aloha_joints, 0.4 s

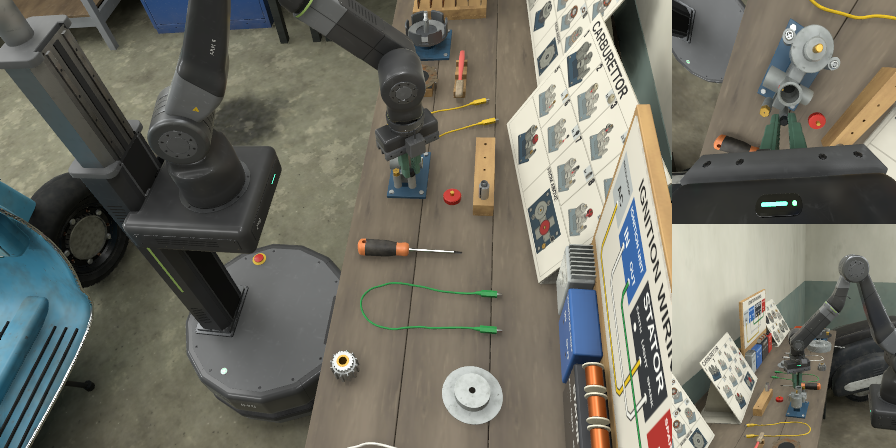R joints -12 38 99 0 43 -111, 497 30 908, 0 0 -100, 83 55 0, 11. Torso joints 480. Base. Camera 635 -717 1732, -25 57 -78, 97 18 -18
[-0.217, 0.662, 1.733, -0.001, 0.749, -1.938, 0.10, 0.480, 0.000, 0.000, 0.000]

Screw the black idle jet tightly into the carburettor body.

[-0.215, 0.666, 1.730, 0.003, 0.747, -0.998, 0.00, 0.480, 0.000, 0.000, 0.000]
